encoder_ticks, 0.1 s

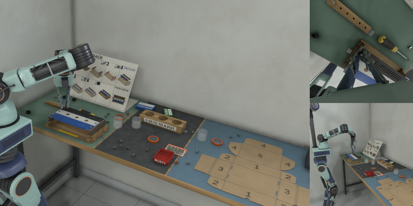R joints 51 68 76 114 -75 70 -172, 471 22 91, 0 0 -100, 77 -64 0, 17. Torso joints 426. Base. Camera -824 -1027 962, 83 33 -45, 41 -91 9
2626,2827,2915,3347,1199,2840,90,17,426,0,0,2048

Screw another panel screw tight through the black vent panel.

2625,2826,2911,3348,1198,2835,107,0,426,0,0,2048
